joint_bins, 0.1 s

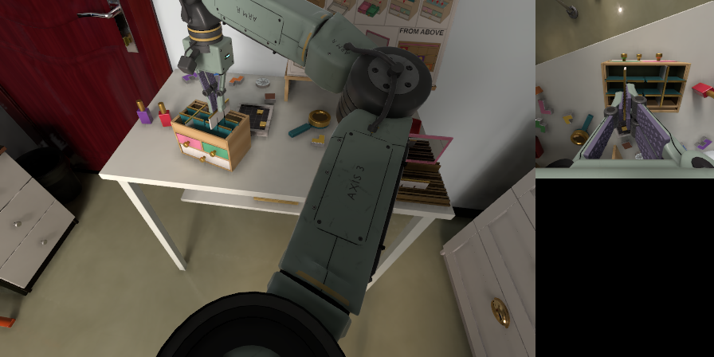R joints 42 107 -80 84 -74 101 -100, 776 21 177, -1 -1 -100, 57 82 -1, 2. Torso joints 618. Base. Camera 232 -12 542, 63 -10 -77, -16 -99 0

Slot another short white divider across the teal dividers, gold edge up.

128 128 128 129 128 128 128 0 128 128 128 128
